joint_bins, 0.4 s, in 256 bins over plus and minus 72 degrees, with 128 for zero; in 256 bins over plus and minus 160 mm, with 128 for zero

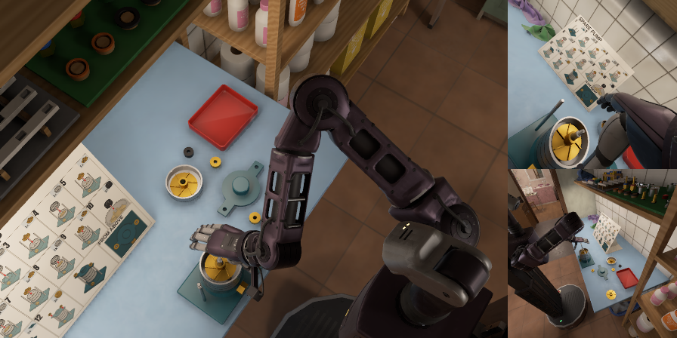R joints 117 7 -118 133 54 -72 124, 385 65 187, 7 1 -100, 97 22 7, 81, tips 13 -24 96, 18 102 96, 3 103 97, -10 103 94, -24 97 78. Torso joints 684. Base. Camera 160 277 1305, 24 -33 -91, -81 -59 1

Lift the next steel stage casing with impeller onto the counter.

115 123 118 124 111 125 136 255 128 128 128 128 128 128 128 128 128 128 128 128 128 128 128 129 128 128 128
